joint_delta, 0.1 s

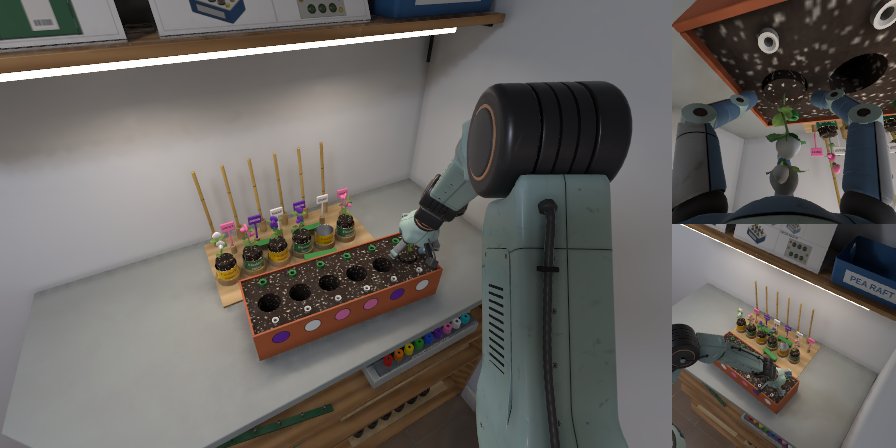R joints 33 30 105 32 18 -103, 513 -301 984, 42 -13 -90, 69 69 23, 68, tips 0 -42 146, 37 21 147, -36 21 147. Torso joints 310. Base. Camera 45 169 1574, 68 -37 -63, -48 -88 0

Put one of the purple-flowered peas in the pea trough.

R502471492452533550499t500500500i500500500m500500500 B500500500
